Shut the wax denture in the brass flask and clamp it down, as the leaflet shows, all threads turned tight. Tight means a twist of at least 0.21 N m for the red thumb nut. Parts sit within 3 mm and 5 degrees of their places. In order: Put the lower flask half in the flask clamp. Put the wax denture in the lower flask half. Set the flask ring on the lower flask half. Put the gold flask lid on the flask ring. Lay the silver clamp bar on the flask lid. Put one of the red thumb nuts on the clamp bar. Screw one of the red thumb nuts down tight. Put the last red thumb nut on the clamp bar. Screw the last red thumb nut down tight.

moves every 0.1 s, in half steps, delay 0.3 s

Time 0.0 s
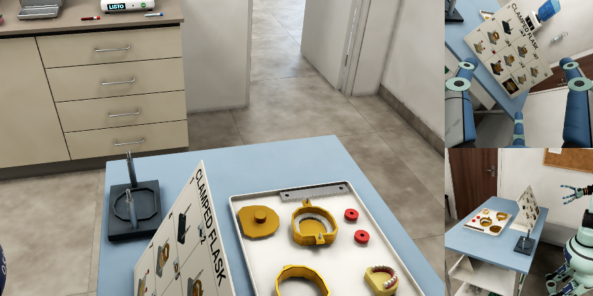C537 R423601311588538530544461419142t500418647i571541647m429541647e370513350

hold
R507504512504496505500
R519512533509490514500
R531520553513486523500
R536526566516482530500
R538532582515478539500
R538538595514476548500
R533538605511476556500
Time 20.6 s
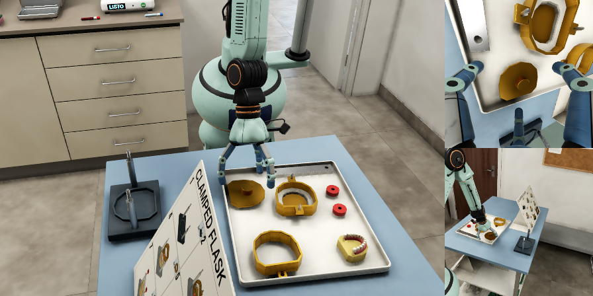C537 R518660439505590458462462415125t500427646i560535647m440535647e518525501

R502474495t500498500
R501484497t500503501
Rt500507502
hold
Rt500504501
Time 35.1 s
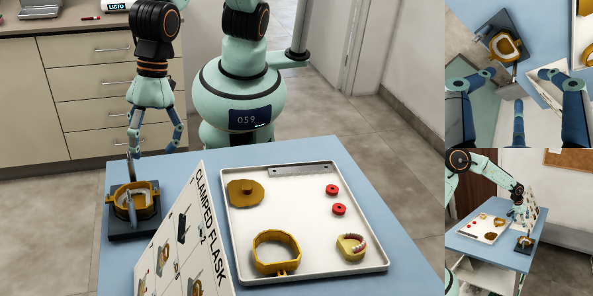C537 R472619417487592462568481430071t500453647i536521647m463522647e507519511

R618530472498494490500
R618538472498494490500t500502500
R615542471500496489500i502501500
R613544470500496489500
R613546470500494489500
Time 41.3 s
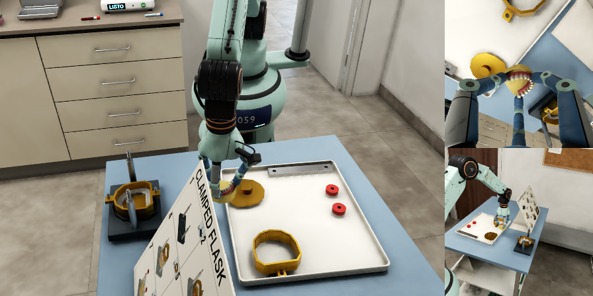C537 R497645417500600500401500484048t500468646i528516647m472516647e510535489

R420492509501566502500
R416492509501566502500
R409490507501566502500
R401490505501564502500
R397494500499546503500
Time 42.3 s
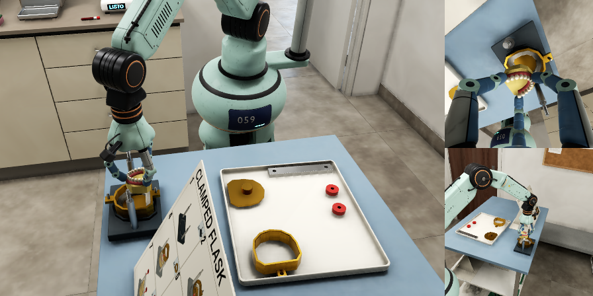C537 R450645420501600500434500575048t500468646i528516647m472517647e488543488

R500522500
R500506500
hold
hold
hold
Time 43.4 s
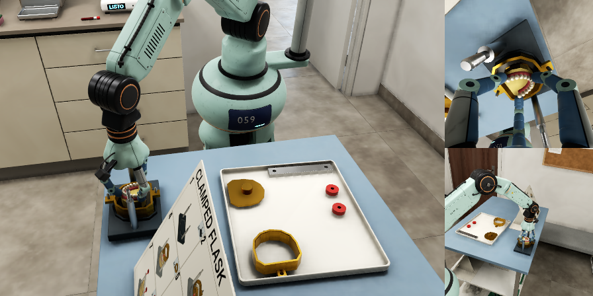C537 R450654420500600500434500575048t500468646i528516647m472517647e486547485

R500508500
R500506500
hold
R500504500
R500506500
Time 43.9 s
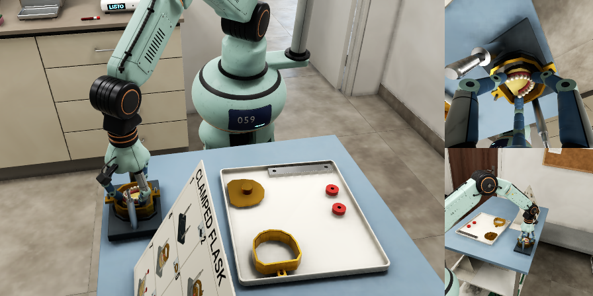C537 R450656420500600500434500575049t500468646i528516647m472517647e486548484

R500500500
Ri485493495m515493494
R500500500
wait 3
R500502500t500507498i489495497m512494496
Rt500502499i496498499m504498499
Rt500499500i501500500m499501500
R500500500t500497500i502501500m497502500
R500486500i502501500
R500472500
R500462500
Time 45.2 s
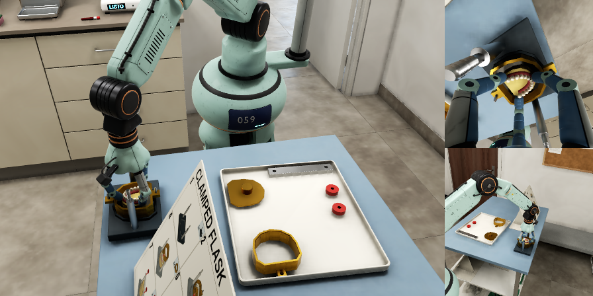C537 R450656420500600500434500575051t500467646i529517647m471517647e486548484

R500462500
R500468500t500499500
R499476498m500499500
R500486500
hold
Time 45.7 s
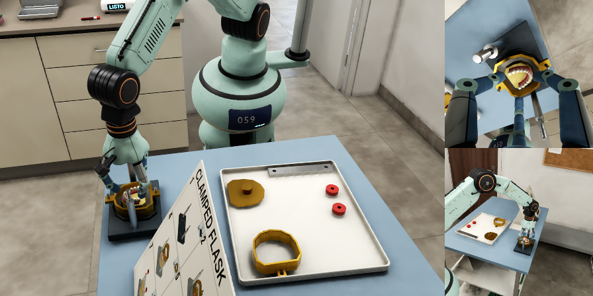C537 R450648420500600500434500575055t500465646i531518647m469519647e487544487

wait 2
Rt500498501i502501500m498501500
Rt500487504i512507503m489507503
Rt500471504i526515503m474515503
Rt500464500i533519500m467519500
Rt500472497i528516497m472516497
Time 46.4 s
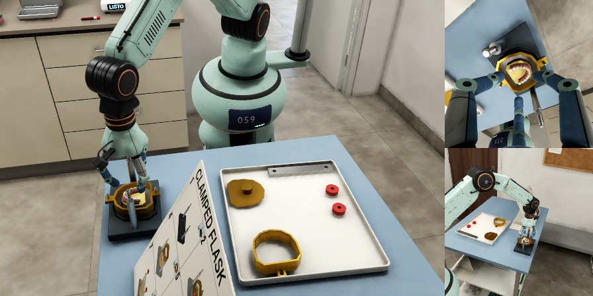C537 R450646420500600500434500575058t500462647i532519647m468518647e487544487

Rt500483496i516509496
Rt500490498
hold
Rt500498499
R510496503t500513500i490494500m510494500
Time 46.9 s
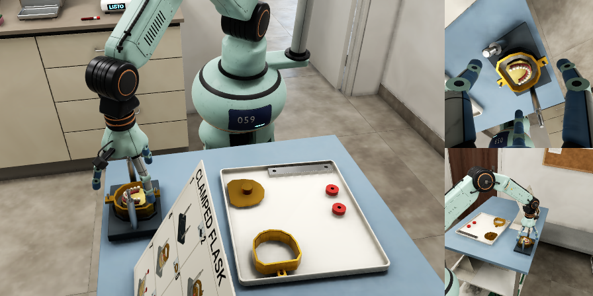C537 R450646420500600500434500575142t500421647i570540647m430540647e487544487

R524486508498498501500
R546482515493490503500t500511499i491495499m508495499
R567488518486480508500t500507499i491495499m508496499
R580494514477470513500t500506500i496498500m508496500
R587496510470462516500t500505500i495497500m503498500
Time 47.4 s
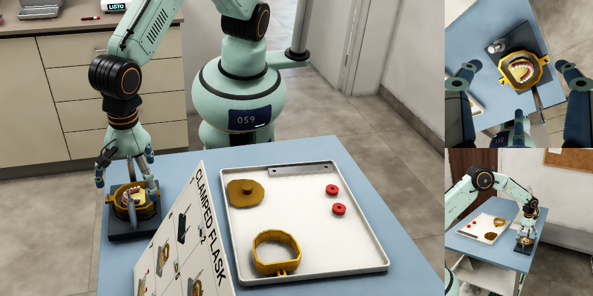C537 R453644421500600499433501574125t500429647i561535647m439535647e491539490

R588500507466456517500t500501500i498499500
R590502500467452519500t500499500i492495500m506496500
R590504489473450519500t500501500i499499500m502499500
R591504480483446517500t500502500i497498500m502499500
R592506472494442517500t500508500i493496500m507496500
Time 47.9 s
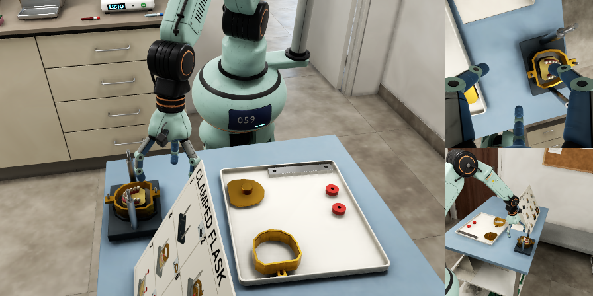C537 R478643423490594468409505542108t500436647i552530646m446531647e506525502

R593508463500440517500t500502500i502501500m499501500
R589508453508440514500
R585508447516444513500i505503500
R578510440526448512500
R570512435535450508500
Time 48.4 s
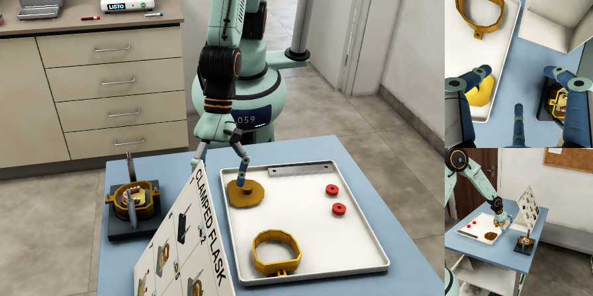C537 R501645416495591458400492495100t500440647i549528647m450529647e514526500

R560514432538456505500
R555516430539460502500
R547520433533468502500
R538524436522480500500
R528526451511490500500
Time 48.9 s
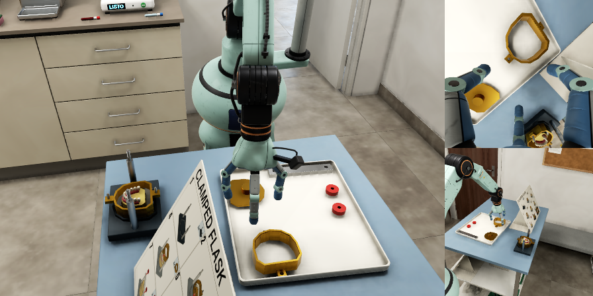C537 R522648398501599489417494444105t500439647i553530647m448530647e520544481

R516528468
R506520483
R502510493
hold
hold
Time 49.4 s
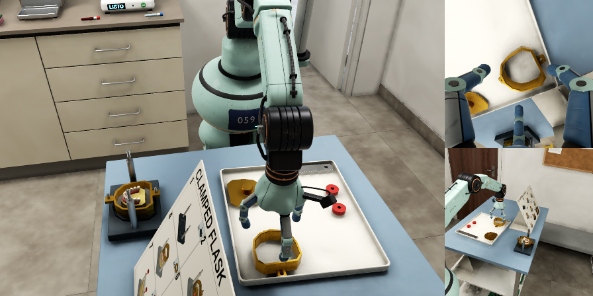C537 R529655388500600500423500436105t500439647i553530647m448530647e523564469

hold
R500510500500498500500
R501522502
R501528502
R500524500
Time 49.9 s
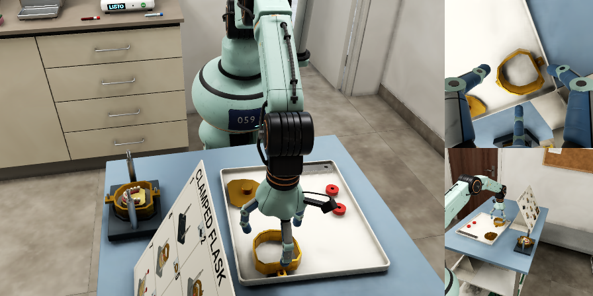C537 R529655387500600500423500436105t500439647i553530647m448530647e523564469

R500520500
R500516500
R500510500
hold
hold
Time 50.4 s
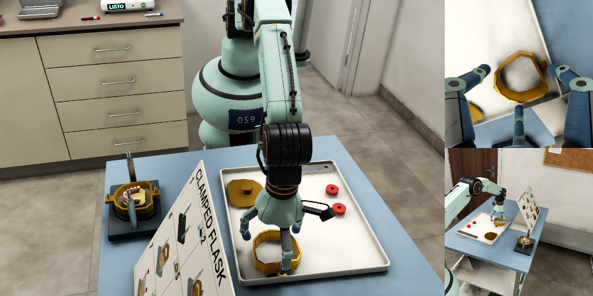C537 R529662388500600500424500436105t500439647i553530647m448530647e523567468

hold
Rt500508500i496498500m503498500
hold
Ri496498500m503498500
Rt500501500i496498500m503498500
Rt500495500i496498500m503498500
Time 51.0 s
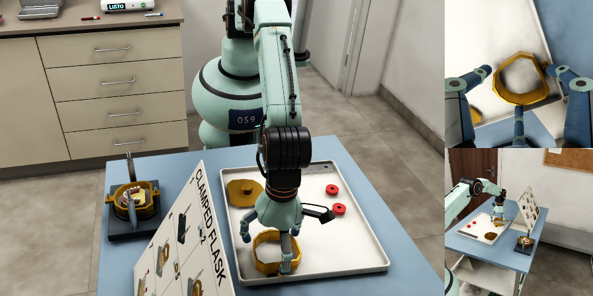C537 R529663388500600500424500436098t500445647i550529647m450529647e523567468

Ri496497500m504498500
Ri496497500m504498500
Rt500499500i496497500m500500499
Rt500505500i497498500m503499500
Rt500514499i485492498m514492498
Rt500524498i473485494m528484495
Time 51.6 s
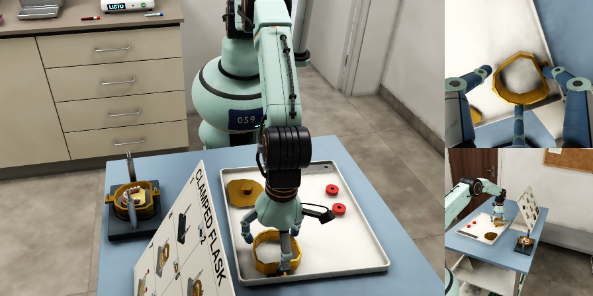C537 R529663388500600500423500436094t500441647i545525647m453527647e523567468

Rt500529495i463479488m537479489
R499492503
R498478505
R490464519500496500500m536481489
R479462540500490500500
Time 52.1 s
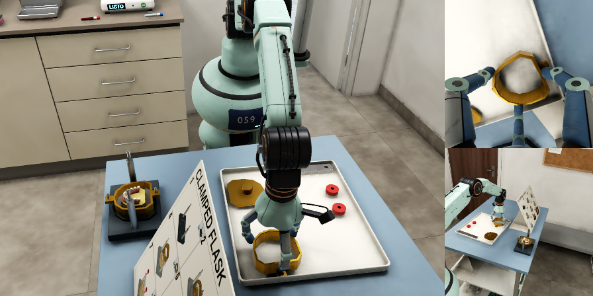C537 R529662388500600500424500436086t500447647i543524646m455525646e523567468

R466458556500480500500
R454456565500470500500
R443456569500460500500
R434456570502452499500
R429456566502446499500
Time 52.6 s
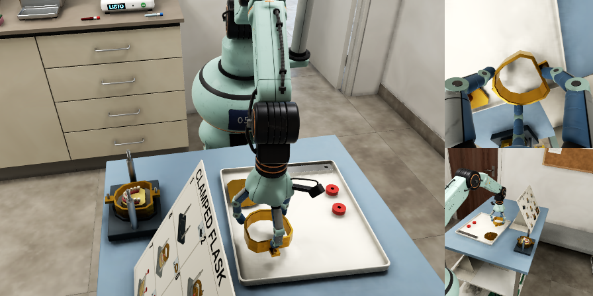C537 R521653399500600499434500425086t500448647i543525646m455525646e520550476

R424458559502442499500
R417458551503440501500m537482489
R413460546503438501500
R410462539502438499500
R409464530500440500500
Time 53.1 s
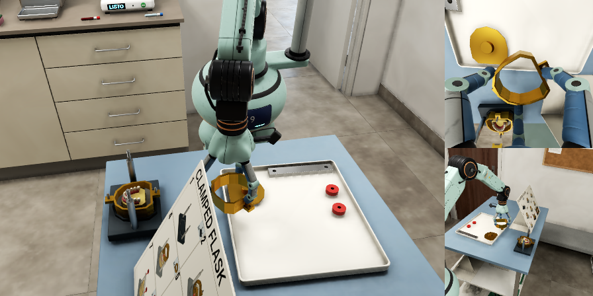C537 R501642415500600500479500402086t500448647i543525646m455525646e511535489

R406466523500442500500
R401468516502442499500
R400474506503446501500
R399482498501452502500
R401496493500458500500
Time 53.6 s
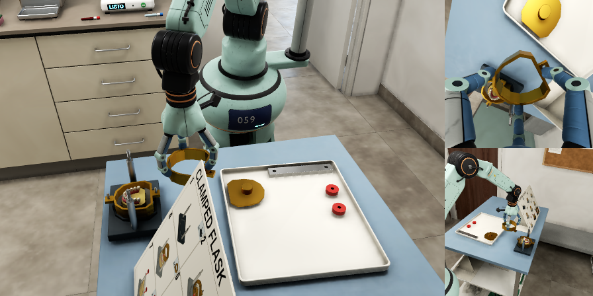C537 R476633423501600500535500406086t500448647i543524646m456526646e502530495

R406514484500466500500
R427534483500480500500
R460552490
R485554495499498503500
R497544499
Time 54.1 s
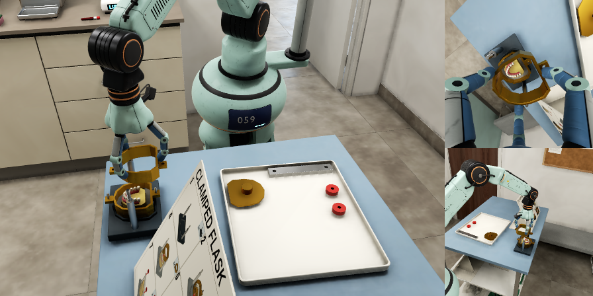C537 R451635420501600501565500424086t500448647i543524646m456526647e489539490

R502528499
Ri463480488m537483489
hold
hold
hold
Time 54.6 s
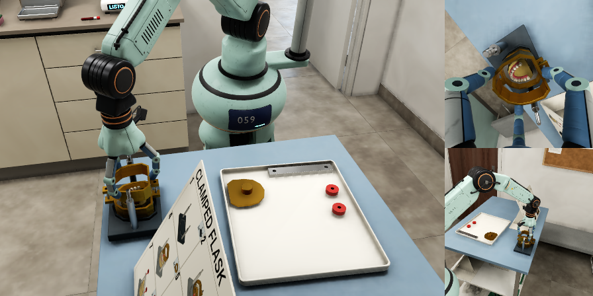C537 R449645419500600500566500425086t500448647i543524646m456526646e487544487

hold
R500502500499504498500
R500504500499506498500
R500506500
R500508500i462481488
R500508500
R500508500
